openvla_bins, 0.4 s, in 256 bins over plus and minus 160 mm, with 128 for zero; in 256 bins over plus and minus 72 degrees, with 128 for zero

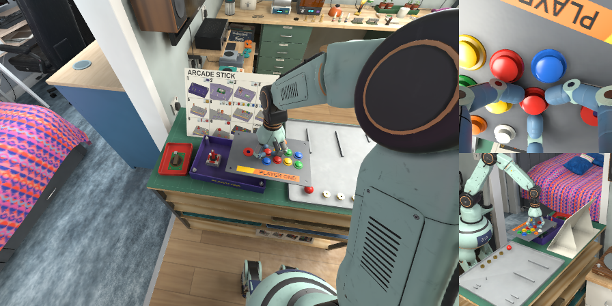R 145 -1 676, 7 59 80, -92 -27 28, 27, tips 0 -22 134, 17 10 133, -20 11 133. Base. Camera 673, 0 -56 -83

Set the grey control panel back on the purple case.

61 121 133 127 129 130 23 128 128 127 128 128 128 128 128 128 128 128 128
